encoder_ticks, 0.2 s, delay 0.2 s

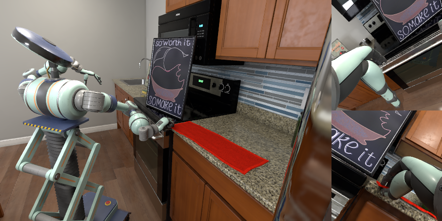R joints 71 0 121 134 38 -109 -95, 340 -574 922, 72 -45 -54, 45 -30 84, 5, tips 15 34 124, 24 54 125, 7 55 126, -10 40 66. L joints 102 54 -70 127 -95 71 -141, 456 109 1116, 13 -11 -99, -76 63 -17, 96, tips 15 12 123, 21 -106 124, 4 -106 125, -13 -107 122. Torso joints 334. Camera -691 -866 1388, 90 29 -32, 32 -95 3
2856,2049,3422,3571,2481,805,972,5,15,34,124,24,54,125,7,55,126,-10,40,66,3214,2662,1249,3493,972,2857,440,96,15,12,123,21,-106,124,4,-106,125,-13,-107,122,334

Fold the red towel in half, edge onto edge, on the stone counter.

2856,2048,3422,3570,2480,805,971,0,15,41,124,23,47,125,7,47,125,-10,40,66,3214,2661,1249,3493,971,2857,440,96,15,12,123,21,-106,124,4,-106,125,-13,-107,122,334
